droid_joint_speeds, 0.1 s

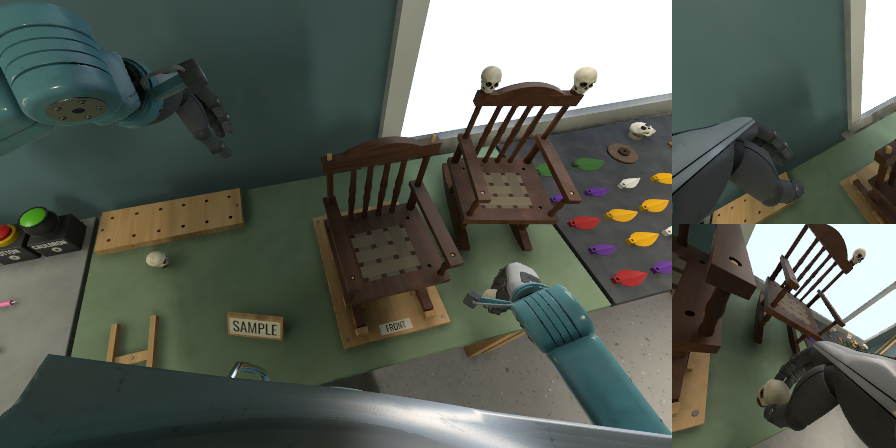R joints -9 30 -19 121 -8 -76 57, 358 -282 865, 1 -1 -100, 91 -42 1, 31, tips 15 22 124, 24 69 126, 6 69 125. L joints 61 60 -52 134 48 -87 91, 445 216 1141, 12 -32 -94, -93 -36 0, 34, tips 15 -23 124, 24 -71 126, 7 -71 125. Torso joints 416. Base. Camera 106 8 1460, 55 6 -84, 11 -99 0

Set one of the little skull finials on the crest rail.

[0.27, 0.26, -0.02, 0.30, 0.57, -0.10, -0.52, 0.82, 0.000, 0.000, 0.000, 0.000, 0.000, 0.000, 0.000, 0.000, 0.000, 0.00, 0.00, 0.00, 0.01, 0.00, -0.01, 0.01, 0.65, 0.000, 0.000, 0.000, 0.000, 0.000, 0.000, 0.000, 0.000, 0.000, 0.000, 0.000, 0.000, 0.00]
